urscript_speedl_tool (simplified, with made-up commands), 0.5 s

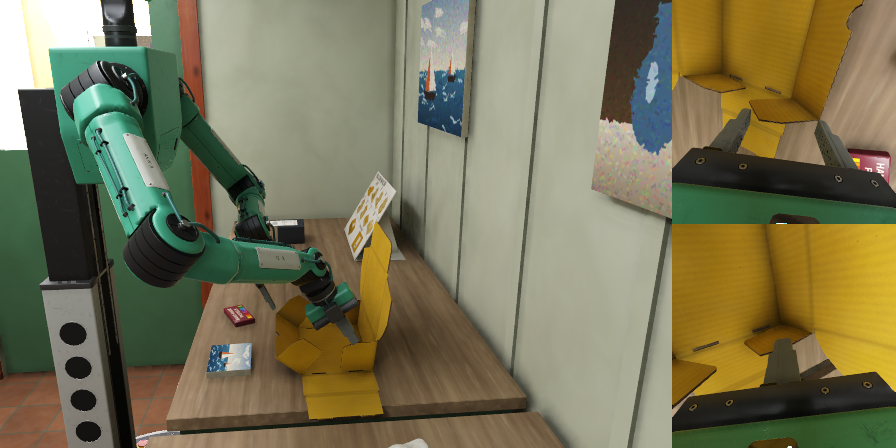R 35 576 1085, 50 86 8, 85 -51 13, 0. L -134 572 1305, 40 92 6, -91 40 -13, 80. Base. Camera 668, 0 27 96, 100 1 0

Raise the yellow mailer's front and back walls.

right: speedl(in_tool([-0.001, 0.000, 0.001, 0.00, 0.00, 0.00]), a=5)
right: rq_move(255)
left: speedl(in_tool([-0.001, -0.139, 0.063, -0.65, 0.00, 0.00]), a=5)
left: rq_move(69)
set_base([0.001, 0.000, 0.001])
